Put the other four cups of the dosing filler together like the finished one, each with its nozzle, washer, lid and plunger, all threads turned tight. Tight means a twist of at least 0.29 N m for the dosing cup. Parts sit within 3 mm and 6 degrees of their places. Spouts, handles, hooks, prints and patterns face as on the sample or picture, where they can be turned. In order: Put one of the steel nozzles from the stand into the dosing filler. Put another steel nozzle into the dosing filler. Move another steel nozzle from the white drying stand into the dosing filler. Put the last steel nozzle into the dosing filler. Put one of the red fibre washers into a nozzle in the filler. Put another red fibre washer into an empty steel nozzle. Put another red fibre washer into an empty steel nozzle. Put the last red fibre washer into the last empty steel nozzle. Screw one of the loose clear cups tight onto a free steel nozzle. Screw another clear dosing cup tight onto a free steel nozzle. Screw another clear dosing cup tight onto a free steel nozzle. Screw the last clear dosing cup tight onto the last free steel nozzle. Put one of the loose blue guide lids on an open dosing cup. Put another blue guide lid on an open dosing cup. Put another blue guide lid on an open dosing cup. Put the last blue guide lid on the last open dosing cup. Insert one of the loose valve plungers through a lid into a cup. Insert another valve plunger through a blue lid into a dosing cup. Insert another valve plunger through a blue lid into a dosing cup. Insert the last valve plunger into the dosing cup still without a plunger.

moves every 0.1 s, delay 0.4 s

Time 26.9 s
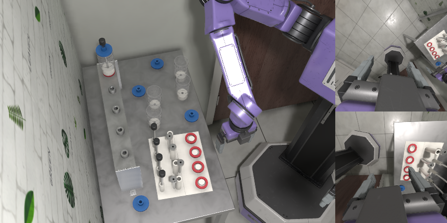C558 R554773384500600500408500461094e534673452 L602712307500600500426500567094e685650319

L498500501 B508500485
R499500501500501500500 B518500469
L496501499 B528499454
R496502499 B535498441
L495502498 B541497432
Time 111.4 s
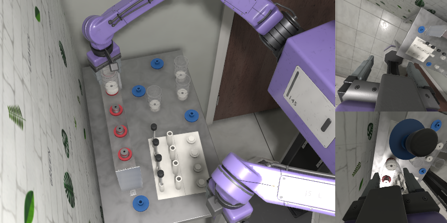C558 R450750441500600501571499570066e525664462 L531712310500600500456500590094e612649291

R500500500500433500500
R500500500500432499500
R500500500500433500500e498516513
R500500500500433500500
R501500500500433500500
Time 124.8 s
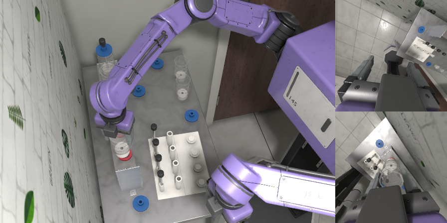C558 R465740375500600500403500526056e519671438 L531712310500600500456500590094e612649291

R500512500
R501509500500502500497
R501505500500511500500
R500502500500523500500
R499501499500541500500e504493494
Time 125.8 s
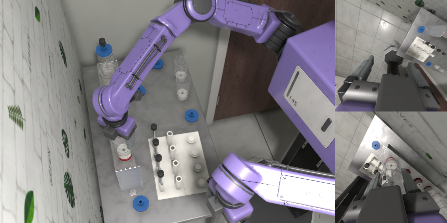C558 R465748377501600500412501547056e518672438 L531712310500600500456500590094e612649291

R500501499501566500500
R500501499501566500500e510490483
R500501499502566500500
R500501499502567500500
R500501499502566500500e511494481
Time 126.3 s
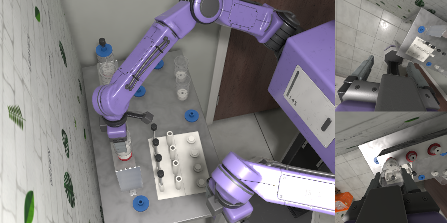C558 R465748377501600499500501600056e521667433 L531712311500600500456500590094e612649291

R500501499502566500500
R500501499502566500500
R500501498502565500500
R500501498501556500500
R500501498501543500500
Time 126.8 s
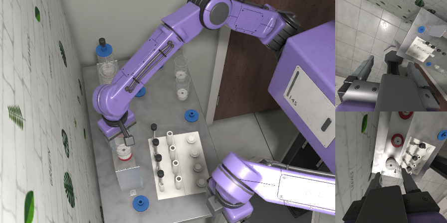C558 R465749377501600499584500554056e526662425 L531712311500600500456500590094e612649291

R500501498501525499500e502501494
hold
hold
hold
hold
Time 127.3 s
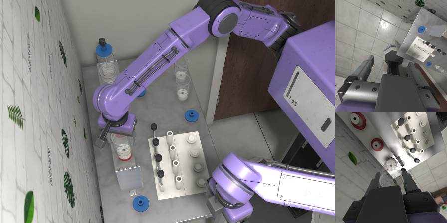C558 R465749378500600500597500474056e531661418 L531712311500600500456500590094e612650291

R499501498500498500510
R499501498500496500500
R500501499500487500500
R501499500500475499500
R501499501500459499500
R500499501500446500500
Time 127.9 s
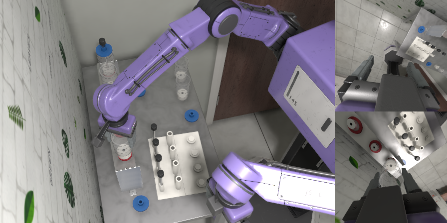C558 R465749377500600500595500469066e531661418 L531712311500600500456500590094e612649291

R500500500499438500500e489504518
R500500500499436500500
R500500500499435500500
R500500501500435500500
R500500500500435500500e488510518
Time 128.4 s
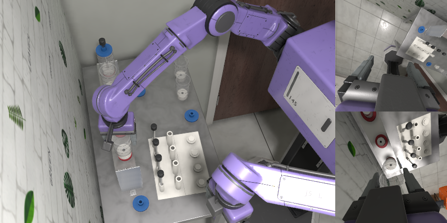C558 R465749377501600500599499511066e529662420 L531712310500600500456500590094e612649291

R500500500500435500500
R500500500499435499500
R500500500499435499500
R500500500499435500500
R500500500499435500500e491513515
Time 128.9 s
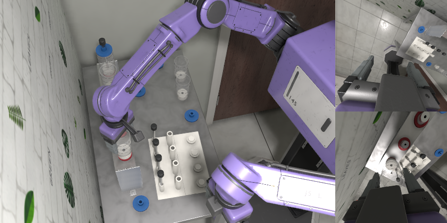C558 R465749377500600500546499589066e524664428 L531712310500600500456500590094e612649291

R500500500499435500500
R500500500500435500500
R500500501500435500500
R500500501500435500500e492515512
R501500500499435500500
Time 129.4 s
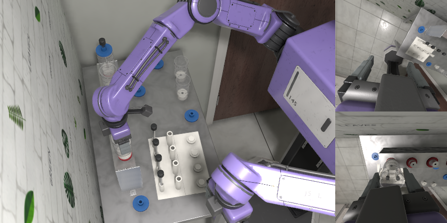C558 R465749377501600500452500588066e520669435 L531712310500600500456500590094e612649291

R500500500499435500500
R500500500499435500500
R500500500500435500500e494515507
R500500500500435500500
R500500500500435500500
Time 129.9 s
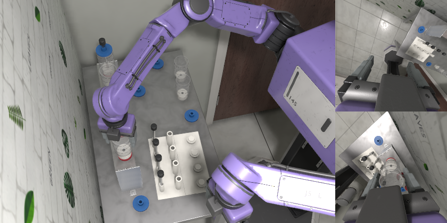C558 R465749377501600500400501509066e516675440 L531712310500600500456500590094e612649291

R500500500499436500500
R500500500499435500500e496515507
R500500500499435499500
R500500501500435500500
R500500500500435500500e497515504
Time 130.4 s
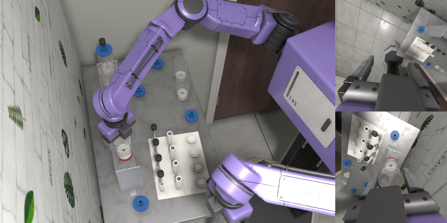C558 R465749377501600500437501422066e514681444 L531712310500600500456500590094e612649291

R501500500499435500500
R500500500499435500500
R500500500499437500500
R500500500500446500500e498512501
R500500500500458500488
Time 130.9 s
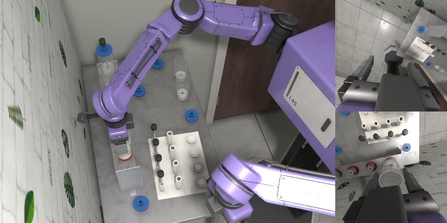C558 R465749377501600501529500404066e513687446 L531712310500600500456500590094e612649291

R500500500500476500500
R500500500500492500500
R499500501500510500500
R499500501500524500500
R500500500500541500497
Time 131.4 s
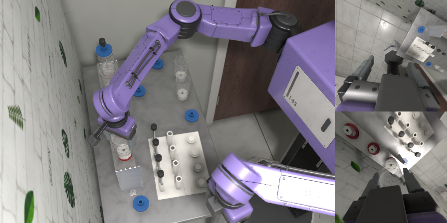C558 R465749377500600500590500456066e512692447 L531712310500600500456500590094e612649291

R500500500500554500500e501491498
R500501500501562500500
R500501500501565500500
R500501500501565500500
R500501500501565500500e503487496
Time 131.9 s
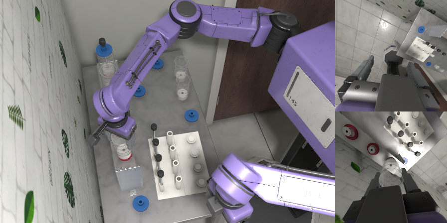C558 R465749377500600500585500448057e512691447 L531712310500600500456500590094e612649291

R501501500501565500500
R501501500501565500500
R501501499501565500500e504487495
R501501499501565500500
R501501499501565500500
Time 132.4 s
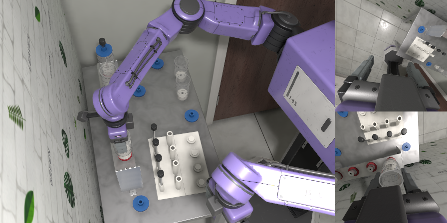C558 R465749377501600500507500400057e513686445 L531712310500600500457500590094e612649291

R500501498502565500500e505488491
R500501498502566499500
R500501498501566499500
R500500498501565499500
R500500498501565500500
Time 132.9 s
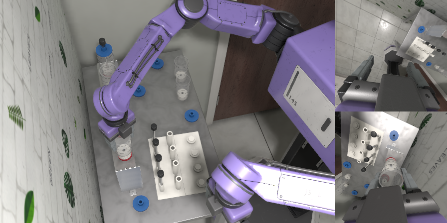C558 R465749378500600499421500439057e515680444 L531712311500600500457500590094e612649291

R499500498501565500500e507487488
R499500498501565500500
R499500498501565500500
R499500498501565500500e508488486
R498500498501565500500
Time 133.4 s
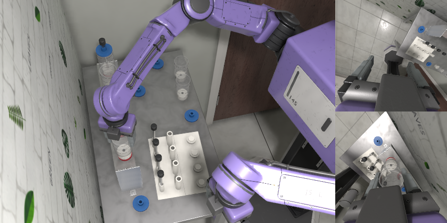C558 R465749378501600500405501532057e517673439 L531712311500600500456500590094e612649291

R498501498501565500500
R498501498501565500500
R498501498502566501500e511490483
R498501499502565500500
R498501499502565500500
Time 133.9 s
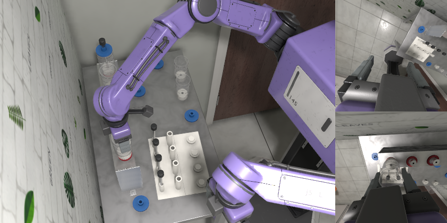C558 R466749378501600500474501596057e520668434 L531712310500600500456500590094e612649291

R498500499502565500500
R498500499502565500500
R499500499502565500500e510496481
R499500499502563499500
R499500500502554499500
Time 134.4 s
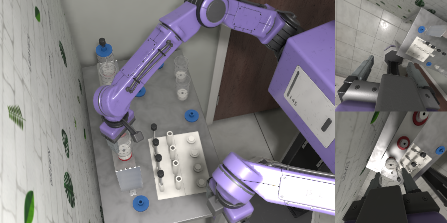C558 R465749377501600499566500575057e525664427 L531712310500600500456500590094e612649291

R499500500501542499500
R499500500501525499500
hold
hold
hold
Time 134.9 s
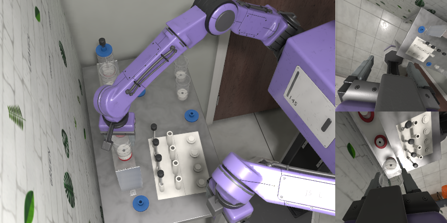C558 R465750377500600500600500491057e529661420 L531712310500600500456500590094e612649291

R500500499500498499509
R500500499500496499500
R500501499500487499500
R500500500500475500500
R501500500500459500500
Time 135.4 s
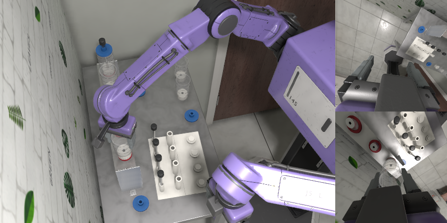C558 R465750377500600500595500468057e530661418 L531712310500600500456500590094e612649291

R501500501500446500500
R501500500500438500500e489505518
R500500501499436500500
R500500500499435499500
R500500500499435499500
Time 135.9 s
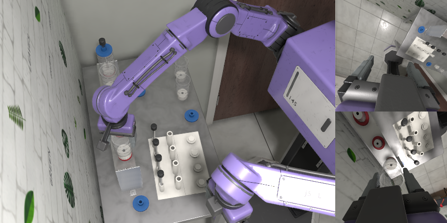C558 R465750377501600500599499487066e529662419 L531712310500600500456500590094e612649291

R500499500500435500500
R500500500499435500500e489509518
R500500500499435500500
R500500500499435500500
R500500500499435500500e490512515
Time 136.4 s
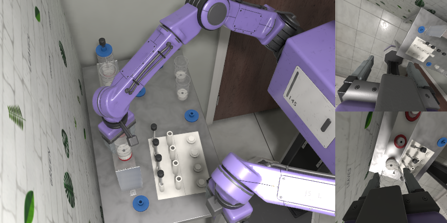C558 R465750377501600500570499571066e525664427 L531712310500600500456500590094e612650291

R500500500500435500500
R500500500500435500500
R500500500500435500500e492514513
R501500500499435500500
R500500501499435500500
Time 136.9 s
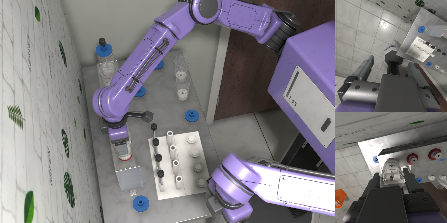C558 R465750377501600500470500595066e520668434 L531712310500600500456500590094e612649291

R500500501499435500500
R500500500500435500500e493516509
R500500500500435500500
R500500500500435500500
R500500500499435500500
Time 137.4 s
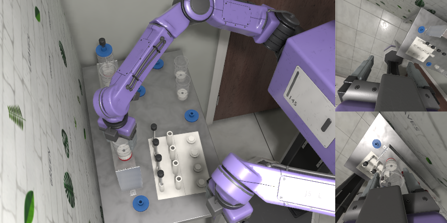C558 R465750377501600500404501528066e517674440 L531712310500600500456500590094e612649291

R500500500499435500500e495515506
R500500500499435500500
R500500500500435500500
R500500500500435500500e496515505
R501500500500435500500
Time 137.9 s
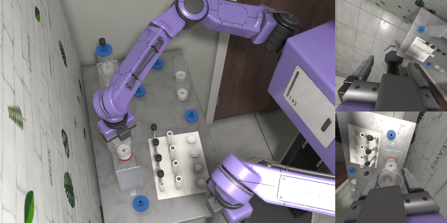C558 R465750377500600500423501436066e514680443 L531712310500600500456500590094e612649291

R500500500499435500500
R500500501499435500500
R500500500499435499500e497516502
R500500500500437500500
R500500500500446500500
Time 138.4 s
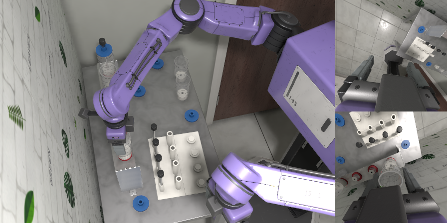C558 R465750377501600500511500401066e513687445 L531712310500600500456500590094e612649291

R500500500500459500488
R500500500500476500500
R500500500500492500500
R500500500500510500500
R500500500500525500500
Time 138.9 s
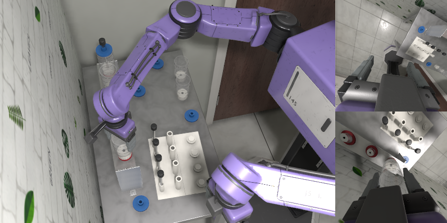C558 R465750377501600500583500444066e512692447 L531712310500600500456500590094e612649291

R500500500500542500500e501493499
R500500500500554500500
R500500500500563500500
R500500500501566500500e502488496
R500500500501566500500
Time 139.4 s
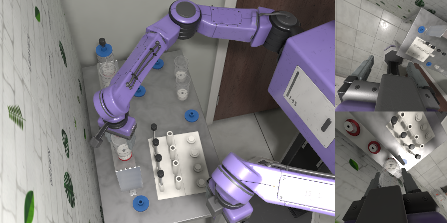C558 R465750377500600500593500463057e512692447 L531712310500600500456500590094e612649291

R500500500501566500500
R500500499501566500500e503487495
R500500499501567500500
R500500499502566500500
R500500499502566500500e504487492
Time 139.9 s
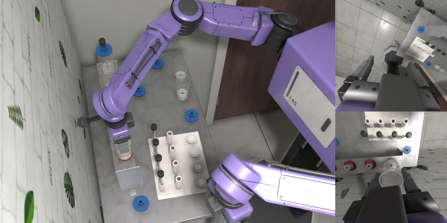C558 R465750377501600500524500403057e512687446 L531712310500600500456500590094e612649291

R500499499502566500500
R500499498502567499500
R500499498501567499500
R500499498501566499500e506486488
R500499498501566499500
